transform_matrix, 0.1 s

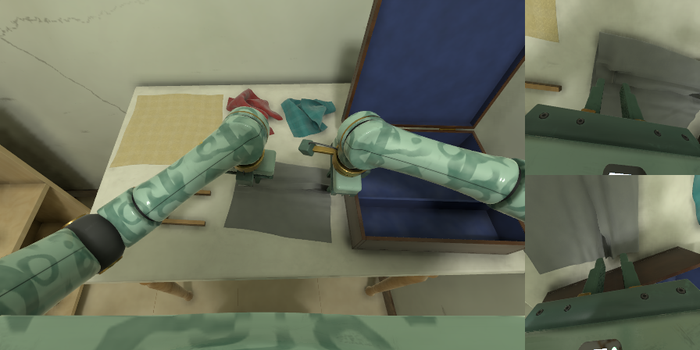R 436 -165 49, 21 0 -98, 98 -8 21, 26. L 449 30 49, 22 0 -98, -13 -99 -3, 27. Base. Head 0 58. Camera 133 0 565, 53 0 -85, 0 -100 0
right matrix: 0.075 0.975 0.209 0.436 0.997 -0.076 -0.001 -0.165 0.015 0.209 -0.978 0.049; gripper: 0.026
left matrix: 0.967 -0.130 0.221 0.449 -0.133 -0.991 -0.004 0.030 0.219 -0.025 -0.975 0.049; gripper: 0.027
base: 0.000 0.000 0.000
head: 0.001 1.013

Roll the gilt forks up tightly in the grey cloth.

right matrix: 0.076 0.980 0.182 0.434 0.997 -0.077 -0.001 -0.164 0.013 0.182 -0.983 0.053
left matrix: 0.950 -0.236 0.203 0.445 -0.239 -0.971 -0.014 0.031 0.201 -0.035 -0.979 0.052
